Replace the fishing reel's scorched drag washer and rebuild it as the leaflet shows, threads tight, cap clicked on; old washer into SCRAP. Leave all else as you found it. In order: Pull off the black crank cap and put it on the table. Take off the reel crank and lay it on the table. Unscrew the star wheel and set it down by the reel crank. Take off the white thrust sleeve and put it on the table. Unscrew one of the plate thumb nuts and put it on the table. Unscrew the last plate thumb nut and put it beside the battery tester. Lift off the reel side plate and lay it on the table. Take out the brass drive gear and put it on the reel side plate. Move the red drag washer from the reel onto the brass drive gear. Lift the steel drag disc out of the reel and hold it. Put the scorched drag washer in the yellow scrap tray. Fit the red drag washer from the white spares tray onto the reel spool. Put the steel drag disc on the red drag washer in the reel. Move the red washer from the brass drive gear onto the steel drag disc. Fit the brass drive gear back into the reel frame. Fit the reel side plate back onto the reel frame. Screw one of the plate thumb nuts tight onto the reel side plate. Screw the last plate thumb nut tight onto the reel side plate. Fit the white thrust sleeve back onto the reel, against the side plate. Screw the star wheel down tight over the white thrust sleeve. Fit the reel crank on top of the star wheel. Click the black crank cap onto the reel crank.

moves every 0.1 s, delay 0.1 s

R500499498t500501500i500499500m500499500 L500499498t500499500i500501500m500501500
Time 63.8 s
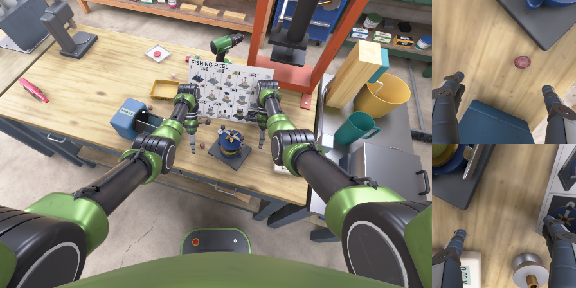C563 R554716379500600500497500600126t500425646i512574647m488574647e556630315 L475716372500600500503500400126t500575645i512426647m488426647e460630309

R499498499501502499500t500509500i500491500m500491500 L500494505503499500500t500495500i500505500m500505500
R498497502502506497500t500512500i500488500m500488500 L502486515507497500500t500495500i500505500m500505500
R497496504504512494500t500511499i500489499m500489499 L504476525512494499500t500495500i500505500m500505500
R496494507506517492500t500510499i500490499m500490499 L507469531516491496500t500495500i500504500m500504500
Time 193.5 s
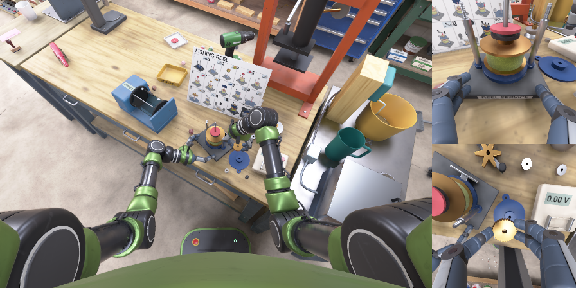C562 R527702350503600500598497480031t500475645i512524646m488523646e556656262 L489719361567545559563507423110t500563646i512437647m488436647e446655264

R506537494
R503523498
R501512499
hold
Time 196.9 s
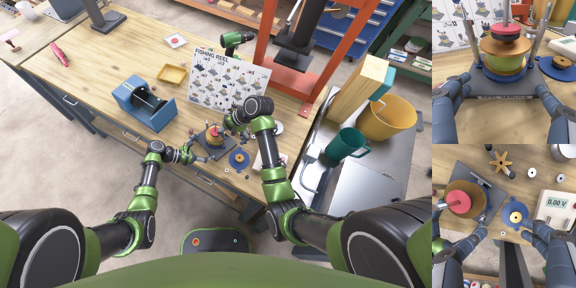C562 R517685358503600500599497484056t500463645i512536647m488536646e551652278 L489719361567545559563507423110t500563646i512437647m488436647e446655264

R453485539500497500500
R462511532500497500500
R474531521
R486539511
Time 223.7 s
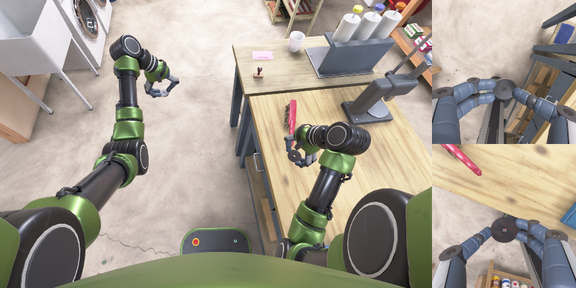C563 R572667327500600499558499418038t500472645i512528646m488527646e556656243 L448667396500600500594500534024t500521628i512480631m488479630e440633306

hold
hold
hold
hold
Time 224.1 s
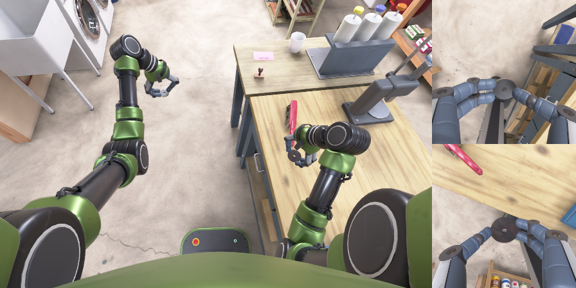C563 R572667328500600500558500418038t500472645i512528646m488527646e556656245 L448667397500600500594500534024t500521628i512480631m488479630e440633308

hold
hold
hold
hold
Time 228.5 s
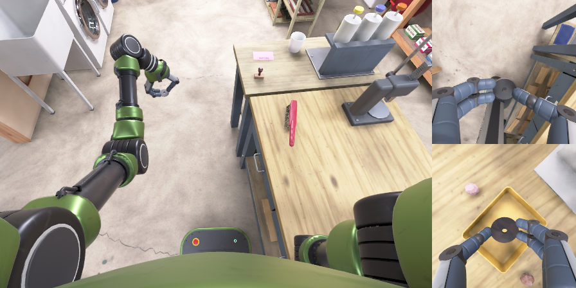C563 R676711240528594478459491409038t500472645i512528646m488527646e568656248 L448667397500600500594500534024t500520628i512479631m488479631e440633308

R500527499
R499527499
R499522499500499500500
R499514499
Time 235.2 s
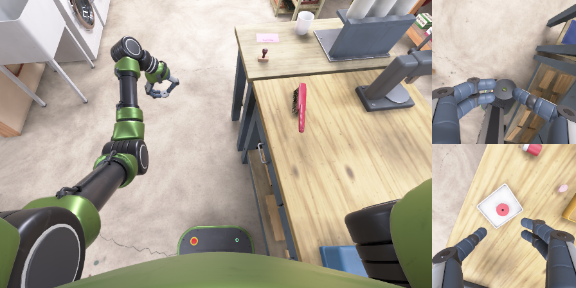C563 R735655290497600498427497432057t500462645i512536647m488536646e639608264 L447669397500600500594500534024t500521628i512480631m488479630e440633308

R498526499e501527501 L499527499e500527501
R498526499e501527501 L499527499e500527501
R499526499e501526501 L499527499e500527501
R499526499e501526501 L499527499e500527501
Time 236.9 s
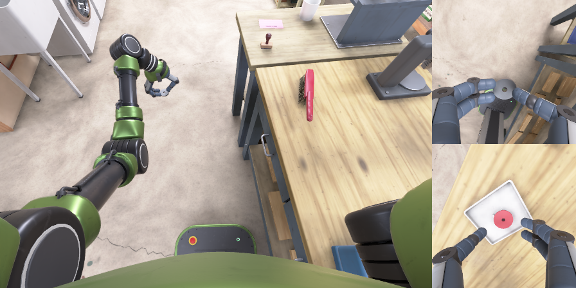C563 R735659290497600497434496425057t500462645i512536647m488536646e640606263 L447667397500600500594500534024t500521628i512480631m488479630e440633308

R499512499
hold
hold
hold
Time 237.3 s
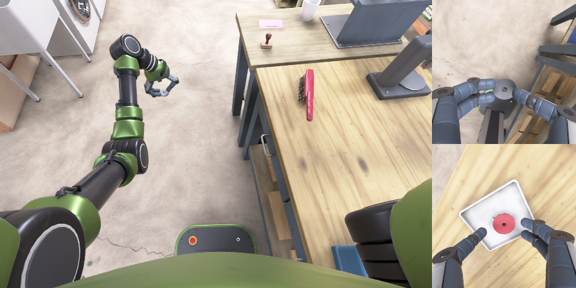C563 R735663290497600497436496423057t500462645i512536647m488536646e640605263 L447667397500600500594500534024t500521628i512480631m488479630e440633308

hold
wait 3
R498507500
R497515500500499499500
R497520501
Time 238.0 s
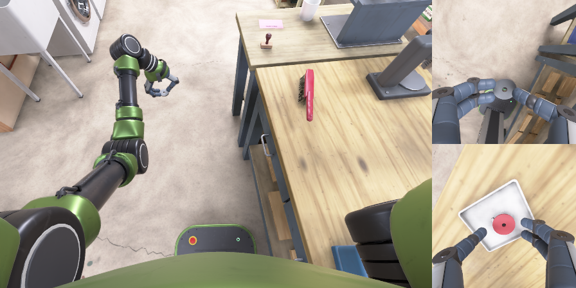C563 R735664290497600497436496423057t500462645i512536647m488536646e640605263 L447667398500600500594500534024t500521628i512480631m488479630e440633308

R497519500
R498512500
R498506499500500500500
hold
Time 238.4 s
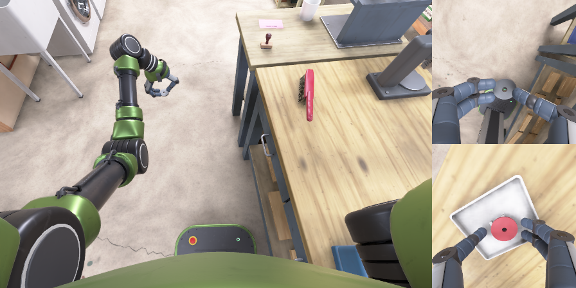C563 R735670290498600497437497422057t500462645i512536647m488536646e640606263 L447667397500600500594500534024t500521628i512480631m488479630e440633308

hold
hold
R499500499t500504500i500496500m500496500
Rt500512500i500488500m500488500
hold
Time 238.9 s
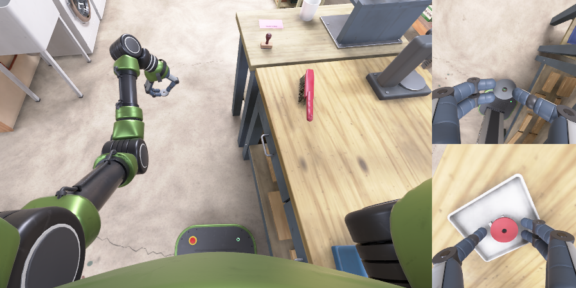C563 R735670290498600497437497422054t500464645i512535647m488535646e640606263 L447667398500600500594500534024t500521628i512480631m488479630e440633308

Rt500502500i500498500m500498500
Rt500506499i500496499m500496499
Rt500512497i500492498m500491498
R498498499t500515496i500489497m500488497 Lt500492496m500507497
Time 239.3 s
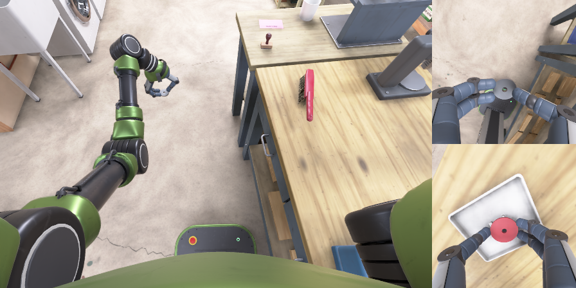C563 R735670290498600497437497422042t500470645i512528647m488529647e640605263 L447667398500600500594500534024t500521628i512480631m488479630e440633308

R498496499
R498495499t500515496i500488497m500487497
hold
Rt500514496
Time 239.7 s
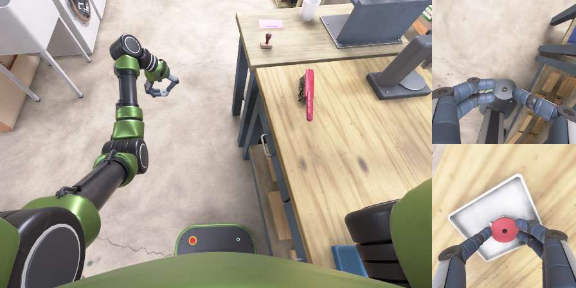C563 R735670290498600497437496422038t500472645i512527646m488528646e640606263 L447667397500600500594500534024t500521628i512480631m488479630e440633308

hold
R499498499
hold
hold
R499496499 L499497499
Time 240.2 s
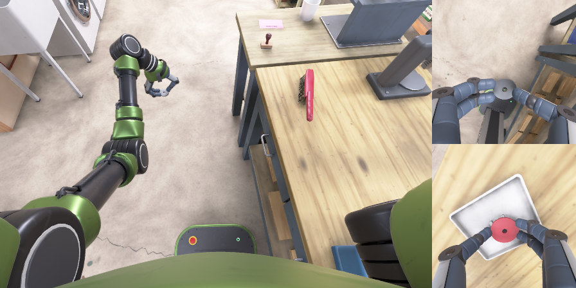C563 R735669290498600497437496422038t500472645i512527646m488527646e640606263 L447667397500600500594500534024t500521628i512480631m488479630e440633308

R499491499e501490501 L499492499e500492501
R499484499e501483501 L499485499e500484501
R499477499e501475501 L499477499e500477501
R498471499e500473501 L499471498e500473501
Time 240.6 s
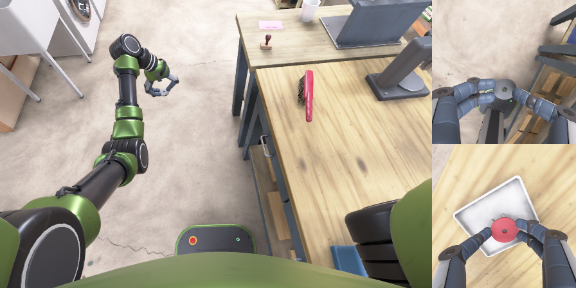C563 R735669290498600497437496422038t500472645i512527646m488527646e640607263 L447667397500600500594500534024t500521628i512480631m488479630e440633308

R498465499e500472501 L499465498e500470502
R498465499e500471501 L499466498e500470502
R499467499e500470501 L499468499e500470502
R499469499e501470501 L499471499e500471501
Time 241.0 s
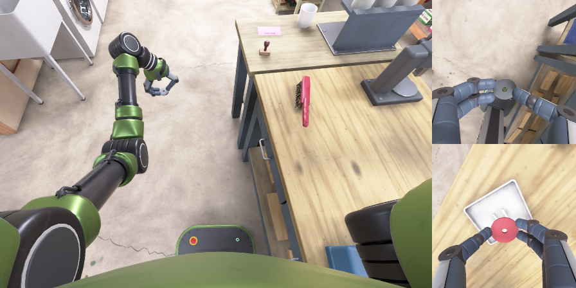C563 R735668290498600497437496422038t500472645i512527646m488527646e640606263 L447665397500600500594500534024t500521628i512480631m488479630e440632308

R499471499e501470501 L499472499e500471501
R498471499e501470501 L499472499e500471501
R498470499e501470501 L499471499e500470501
R498471498e501469501 L499471499e500470501
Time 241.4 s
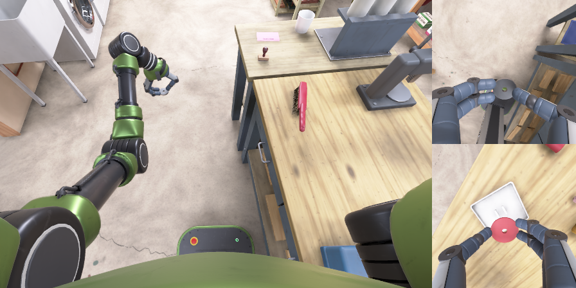C563 R735667290498600497437496422038t500472645i512527646m488527646e640606263 L447665397500600500594500534024t500521628i512480631m488479630e440632308

R499470498e501469501 L499470499e500470501
R499471498e501469501 L499472499e500471501
R499470499e501470501 L499471499e500471501
R498471499e501470501 L499471499e500471501
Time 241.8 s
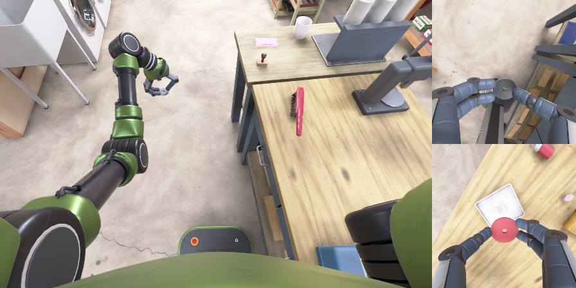C563 R735668290498600497437496422038t500472645i512527646m488527646e640607263 L447665397500600500594500534024t500521628i512480631m488479630e440633308

R498471499e501470501 L499471499e500471501
R498470499e501470501 L499471498e500471501
R499470499e501470501 L499471498e500471501
R499471499e501470501 L499472498e500471501
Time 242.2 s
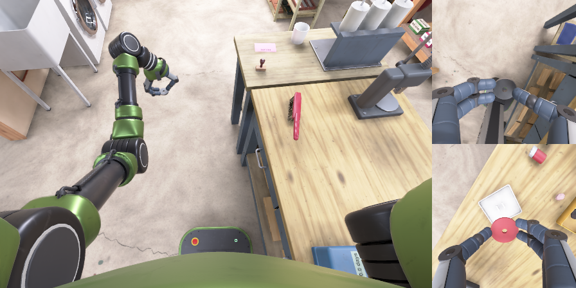C563 R735668290498600497437496422038t500472645i512527646m488527646e640607263 L447665397500600500594500534024t500521628i512480631m488479630e439633308

R498471499e501470501 L499472499e500471501
R498472499e501469501 L499473499e500471501
R498475499e501469501 L499476499e501471500
R498481499e501473501 L499482499e501476500
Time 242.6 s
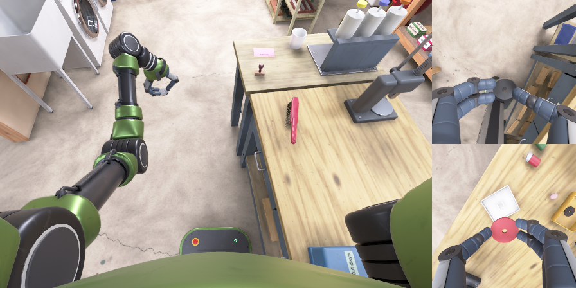C563 R735668290498600497437496422038t500472645i512527646m488527646e640606263 L447666397500600500594500534024t500521628i512480631m488479630e439632308

L499489499
hold
hold
R499497499
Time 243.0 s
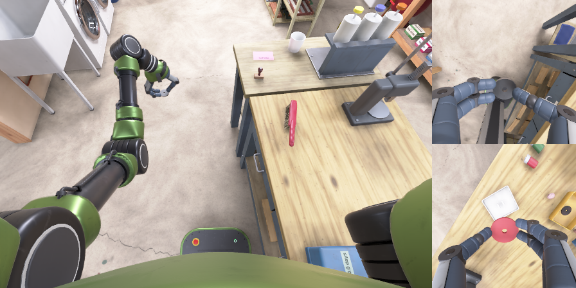C563 R735670290498600497437496422038t500472645i512527646m488527646e640606263 L447667397500600500594500534024t500521628i512480631m488479630e440633308

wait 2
R498498498
hold
R488499502500498500500
R475499507500496500500
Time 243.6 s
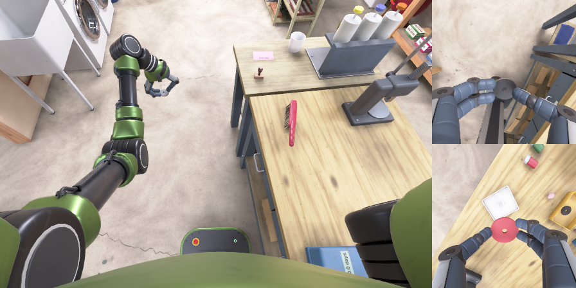C563 R734669290498600497437496422038t500472645i512527646m488527646e639607263 L447667397500600500594500534024t500521628i512480631m488479630e440633308

R457499514500493500500
R442499519500491500500
R432498522500488500500
R427499524500487500500 L498499498
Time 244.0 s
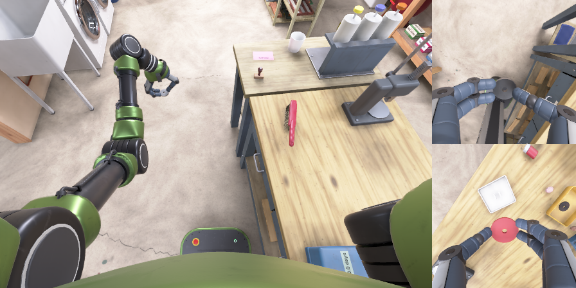C563 R719669296499600497444497417038t500472645i512527646m488527646e626624264 L447667397500600500594500534024t500521628i512480631m488479630e439633308

R425499524500486500500
R425499524500486501500
R425499524500485501500
R425499525500484501500
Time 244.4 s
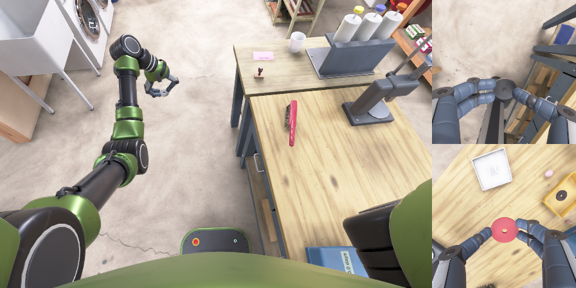C563 R697669303500600497457497410038t500472645i512527646m488527646e611639265 L447667397500600500594500534024t500521628i512480631m488479630e440633308

R425499526500483501500
R425499525500483501500 L499499499
R425499525500482501500
R425499525500481501500
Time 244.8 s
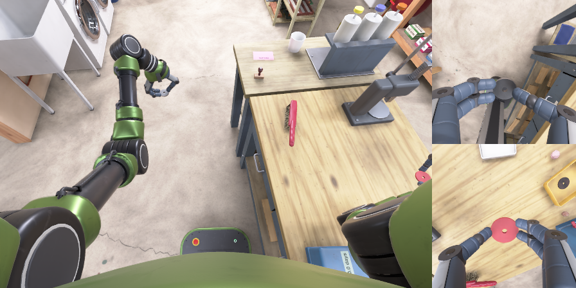C563 R674669311500600496474496403038t500472645i512527646m488527646e596647265 L447667397500600500594500534024t500521628i512480631m488479630e440633308

R425500525500480501500
R426500525500480501500
R426500525500479501500
R426499525500478501500
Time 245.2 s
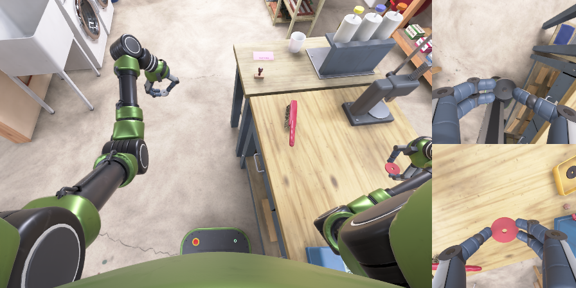C563 R651670319501600496496496400038t500472645i512527646m488527646e584652264 L448667397500600500594500534024t500521628i512480631m488479630e440633308

R426499525500477501500
R426499525501476501500
R426499525501475501500
R426499524501475501500
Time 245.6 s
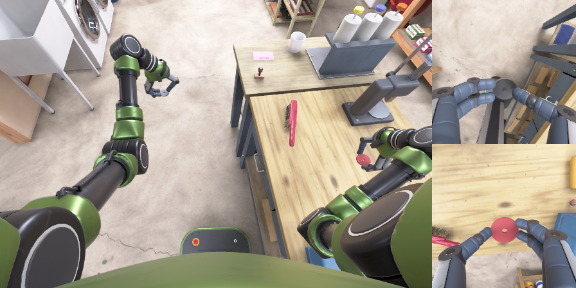C563 R628669327502600496521496402038t500472645i512527646m488527646e574654262 L448667397500600500594500534024t500521628i512480631m488479630e440633308

R427499524500474501500
R428499524500474501500
R429500524500474501500
R430500524500474501500
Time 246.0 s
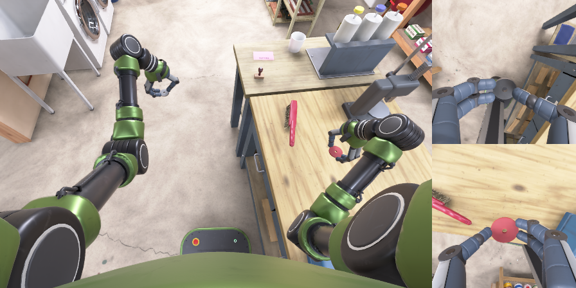C563 R606669335502600497547496412038t500472645i512527646m488527646e567655261 L448667397500600500594500534024t500521628i512480631m488479630e440633308

R431500523500473501500
R431499523500473501500
R431499523501473501500
R431499523501473501500
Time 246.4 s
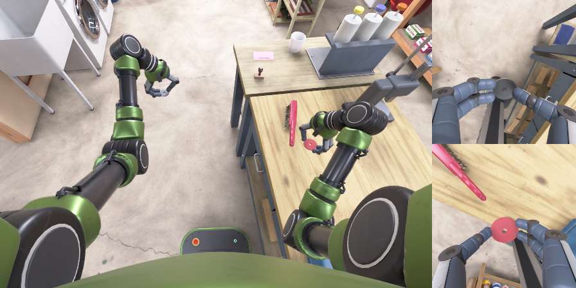C563 R584669342503600497570496429038t500472645i512527646m488527646e564655263 L448667397500600500594500534024t500521628i512480631m488479630e440633308

R430499523501473501500
R430499523500474501500
R429500524500474501500
R428499525500474501500
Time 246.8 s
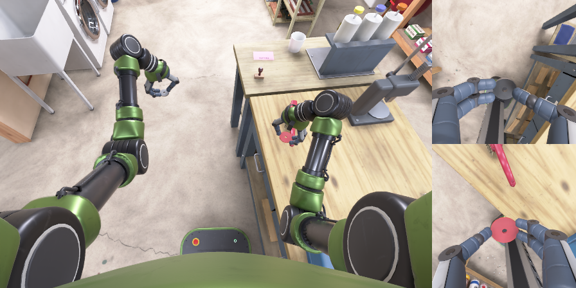C563 R565669349504600498586496449038t500472645i512527646m488527646e562655266 L448667397500600500594500534024t500521628i512480631m488479630e440633308

R427500525500475501500
R426499525501475501500
R426499524501476501500
R426499524501477501500
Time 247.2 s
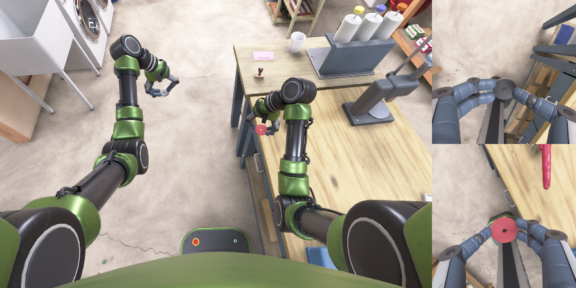C563 R540670358504600499597496478038t500472645i512527646m488527646e557652277 L448667397500600500594500534024t500521628i512480631m488479630e441633307

R427499524500478500500
R428499524500479500500
R431499523500481500500
R436499521500483501500
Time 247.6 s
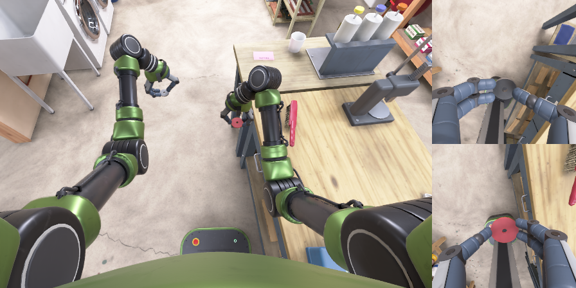C563 R517670365505600500600495501038t500472645i512527646m488527646e550648288 L448667397500600500594500534024t500521628i512480631m488479630e441633307

R447499517500486501500
R459498513501489501500
R474498508
hold
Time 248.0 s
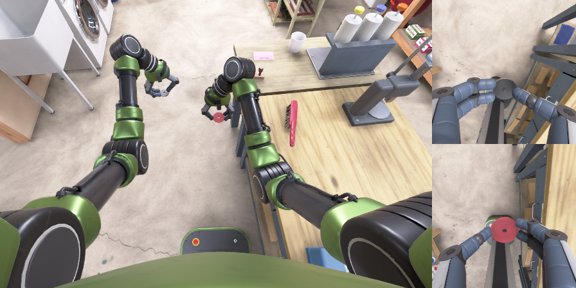C563 R503670370504600500599496514038t500472645i512527646m488527646e543643295 L448667397500600500594500534024t500521628i512480631m488479630e441633307

hold
hold
R501499499500500501500
hold
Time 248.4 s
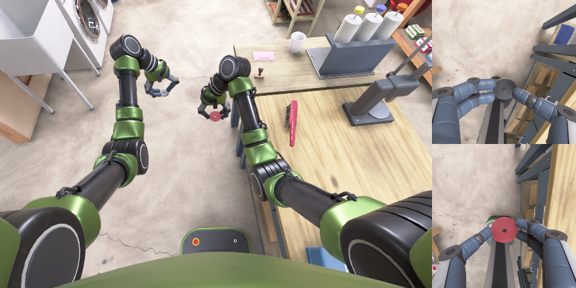C563 R501669371504600501599496515038t500472645i512527646m488527646e542643296 L448667397500600500594500534024t500521628i512480631m488479630e441633307

hold
hold
B496499498
B488498492
